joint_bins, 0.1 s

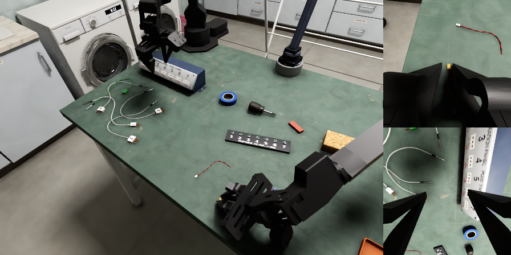R joints 31 18 83 -4 82 -69, 436 -261 132, -2 -10 -100, -98 -19 4, 66. L joints 15 51 59 45 60 93, 611 194 11, 8 -66 -75, -99 -14 2, 17. Camera 809 360 557, -42 -54 -73, -73 68 -8

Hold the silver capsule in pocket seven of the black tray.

128 128 128 128 128 128 255 128 128 128 128 128 128 11
